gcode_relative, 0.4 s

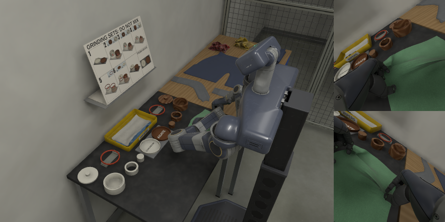R 313 -393 18, 1 14 -99, 100 -3 1, 0, tips 15 34 124, 17 49 124, 7 45 62, -10 43 56, -22 42 51. L 339 -204 15, -2 -14 -99, -100 2 2, 23, tips 15 -26 125, 15 -83 125, 6 -44 74, -10 -41 66, -21 -39 59. Base. Camera -92 982 1170, 38 -68 -63, -87 -49 1

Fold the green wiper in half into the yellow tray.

T2 G91 G1 X0.2 Y0.1 Z-0.1 A0.0 B0.0 C0.0 S14.8
T2 M100 (thumb) -0.1 -5.8 -0.5
